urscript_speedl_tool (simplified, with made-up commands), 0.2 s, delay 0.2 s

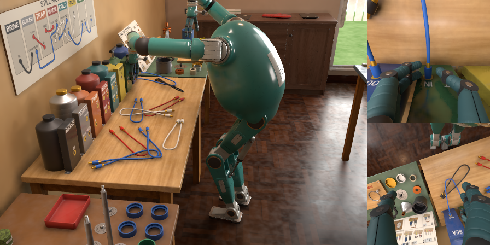R 42 521 2200, 0 100 0, -37 0 -93, 126, tips 0 -75 146, 12 74 147, -12 74 147. L -309 749 2074, -7 100 1, -16 -1 -99, 28, tips 0 23 146, 12 -22 147, -12 -22 147. Base. Camera 821, -1 45 89, 100 2 0

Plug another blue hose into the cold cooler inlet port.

right: speedl(in_tool([0.000, 0.000, 0.000, 0.00, 0.00, 0.00]), a=5)
right: rq_move(0)
right: set_thumb([0.000, 0.000, 0.000])
right: set_index([0.000, 0.000, 0.000])
right: set_middle([0.000, 0.000, 0.000])
left: speedl(in_tool([0.061, -0.001, -0.089, 0.01, 0.00, 0.20]), a=5)
left: rq_move(201)
left: set_thumb([0.000, 0.000, 0.000])
left: set_index([0.000, 0.000, 0.000])
left: set_middle([0.000, 0.000, 0.000])
set_base([0.000, 0.000, 0.00])
